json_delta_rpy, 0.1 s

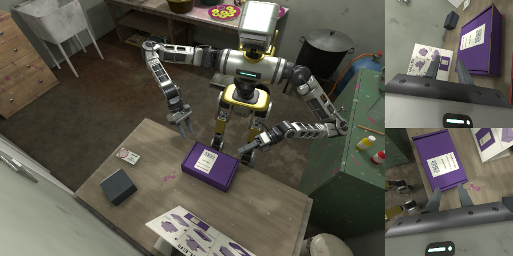R 445 -186 209, 35 48 -80, 93 -28 24, 40. L 454 70 212, 61 -73 -31, -40 5 -91, 40. Base. Camera 920 70 969, -54 -26 -80, -38 93 -5

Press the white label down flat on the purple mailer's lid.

{"done": true}
